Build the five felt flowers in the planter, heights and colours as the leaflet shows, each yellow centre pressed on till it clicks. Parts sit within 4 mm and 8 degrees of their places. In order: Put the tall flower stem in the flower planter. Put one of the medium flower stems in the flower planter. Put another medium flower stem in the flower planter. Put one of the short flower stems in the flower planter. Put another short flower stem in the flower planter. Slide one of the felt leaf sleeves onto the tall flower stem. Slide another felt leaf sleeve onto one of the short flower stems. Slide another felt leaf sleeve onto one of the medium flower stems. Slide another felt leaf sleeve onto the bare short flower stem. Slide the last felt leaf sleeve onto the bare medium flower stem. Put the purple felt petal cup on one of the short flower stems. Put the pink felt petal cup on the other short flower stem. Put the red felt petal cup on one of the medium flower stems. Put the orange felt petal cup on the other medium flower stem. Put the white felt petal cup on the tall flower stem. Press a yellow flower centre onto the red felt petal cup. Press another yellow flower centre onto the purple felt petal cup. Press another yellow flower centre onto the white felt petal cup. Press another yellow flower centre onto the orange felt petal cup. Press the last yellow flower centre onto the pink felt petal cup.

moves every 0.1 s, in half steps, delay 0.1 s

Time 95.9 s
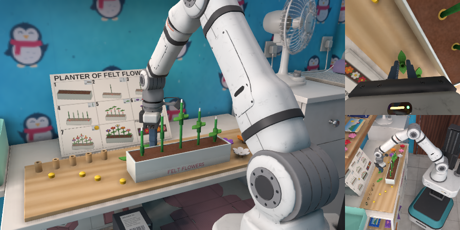C518 R489603478501600500493500400020e522487414

R498448477500466491500
R497454475500464491500
R496454473500464491500
R497456470502464490500
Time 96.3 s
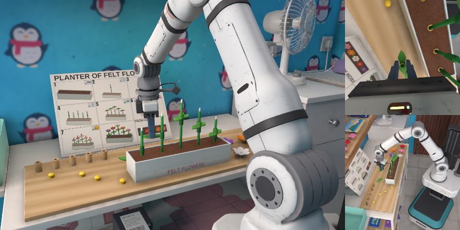C518 R488592473507600501517500401020e523482407

R496458469502464490500
R496460467502464490500
R496460467503464492500
R495462465505464491500
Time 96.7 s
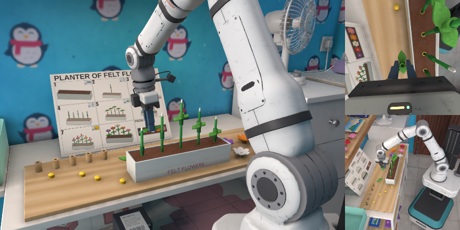C518 R487583466513599506542500409020e524477399

R495462465506464493500
R492464464506464493500
R494464463506466493500
R494462463506466493500
